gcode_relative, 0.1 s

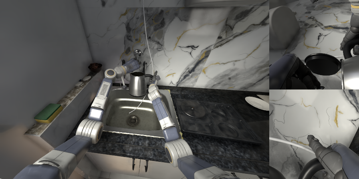R 807 -82 1013, 81 59 2, 58 -80 -15, 0, tips 67 95 80, 21 45 72, 5 42 62, -12 41 58, -29 46 64. L 784 -1 1114, 92 -28 -27, 10 85 -52, 0, tips 21 -44 80, 18 -48 125, 6 -44 74, -10 -40 66, -22 -39 60. Base. Camera 124 3 1400, 79 2 -61, 3 -100 0

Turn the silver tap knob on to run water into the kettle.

T1 G91 G1 X-0.3 Y0.0 Z0.3
T2 G91 G1 X4.2 Y0.3 Z-1.3
